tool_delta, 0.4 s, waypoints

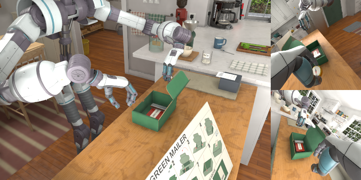R -65 522 748, 19 98 3, 94 -19 28, 30, tips 21 33 153, 30 83 154, 6 84 154. L 187 584 1101, -1 100 1, 45 0 89, 39, tips 22 -24 153, 30 -84 154, 5 -83 154. Base. Camera 725, -1 52 85, 100 2 0

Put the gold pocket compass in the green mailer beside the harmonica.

R500500500500500500499t500500500i500500500m500500500 L499348509502500506485t502476495i499514496m501509497 B500500500
